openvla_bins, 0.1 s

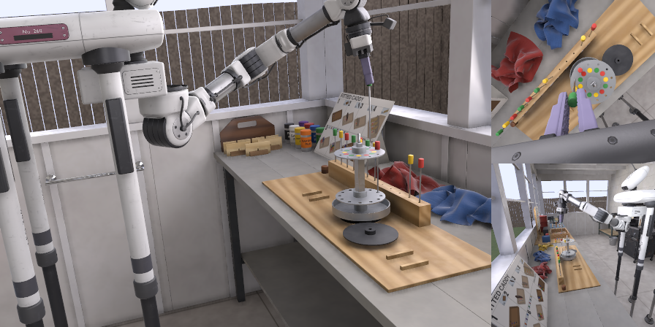R 344 -234 1281, 26 95 19, -31 27 -91, 13. Base. Camera 1376, -8 -96 -26

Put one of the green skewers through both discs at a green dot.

129 135 130 128 128 128 18 128 128 128
